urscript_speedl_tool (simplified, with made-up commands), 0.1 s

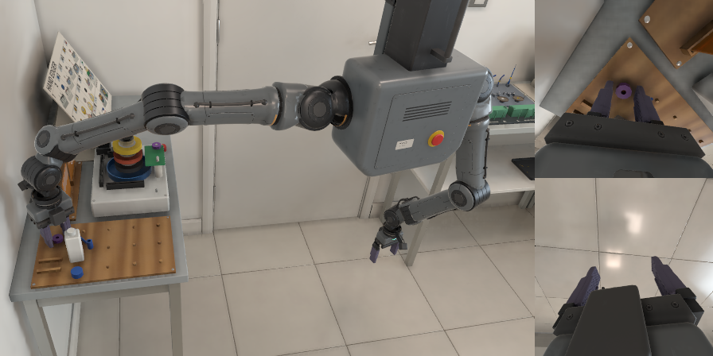R 574 1398 1374, 0 100 0, 87 0 49, 94. L -467 953 932, 1 100 0, 70 0 72, 38. Base. Camera 1777, 5 61 79, 100 -8 0

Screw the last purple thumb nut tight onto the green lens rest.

right: speedl(in_tool([0.000, 0.000, 0.000, 0.00, 0.00, 0.00]), a=5)
right: rq_move(0)
left: speedl(in_tool([0.000, 0.000, 0.000, 0.00, 0.00, 0.00]), a=5)
left: rq_move(254)
set_base([0.000, 0.000, 0.00])
